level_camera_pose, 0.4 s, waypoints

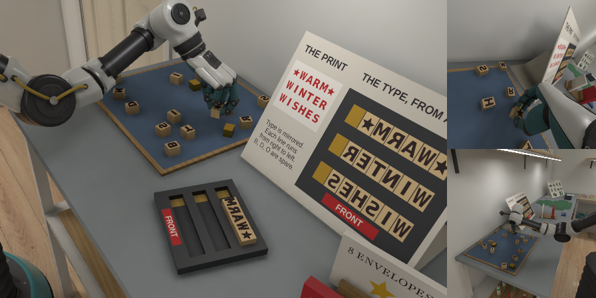R 21 565 912, 1 100 2, 93 0 -37, 17, tips 15 31 124, 24 63 126, 6 63 125, -10 41 57, -22 41 52. Base. Camera 635, 4 60 80, 100 -6 0
R505641478501600502593500463017t500500500i500500500m500500500r500500500l500500500 B500500500

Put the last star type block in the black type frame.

R507642452504600504572500431002t501514496i499493498m500493497r500501499
